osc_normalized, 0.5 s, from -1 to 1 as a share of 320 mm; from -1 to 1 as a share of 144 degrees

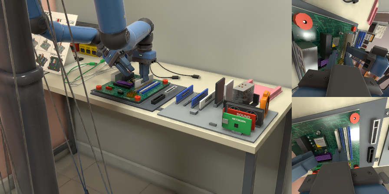R 439 -100 882, -5 0 -100, 0 -100 0, 5. L 445 -12 892, 0 -79 -62, 0 -62 79, 26. Base. Camera -798 -1001 1489, 74 53 -42, 58 -82 -3

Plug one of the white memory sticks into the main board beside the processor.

[-0.018, 0.001, -0.046, 0.001, -0.020, 0.000, 1.00, 0.000, 0.000, 0.000, 0.000, 0.000, 0.000, 0.44, -0.001, 0.000, 0.000]
